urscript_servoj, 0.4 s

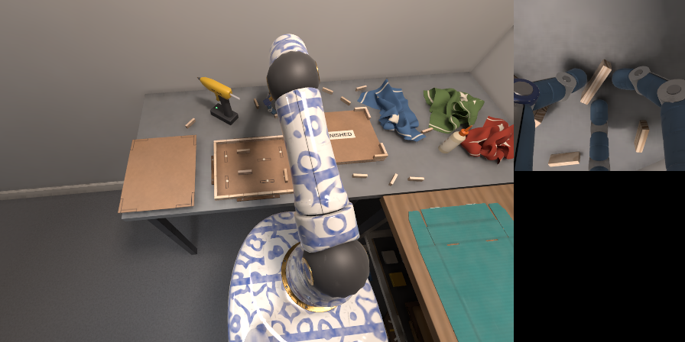R joints -11 58 -22 67 21 60 -29, 648 -9 19, -1 0 -100, 96 27 -1, 28, tips 0 -22 147, 19 11 146, -20 11 147. Torso joints 515. Base. Head -6 60. Camera 6 145 703, 49 -5 -87, -10 -100 0
servoj([-0.1847, 1.0080, -0.3794, 1.1641, 0.3706, 1.0477, -0.4992])
rq_move(204)
set_thumb([0.000, -0.022, 0.147])
set_index([0.019, 0.011, 0.146])
set_middle([-0.020, 0.011, 0.147])
set_torso([0.515])
set_base([0.000, 0.000, 0.0000])
set_head([-0.0994, 1.0518])

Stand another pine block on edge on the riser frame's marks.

servoj([-0.1845, 1.0100, -0.3773, 1.1716, 0.3721, 1.0362, -0.5012])
rq_move(210)
set_thumb([0.000, -0.019, 0.147])
set_index([0.017, 0.010, 0.146])
set_middle([-0.017, 0.010, 0.147])
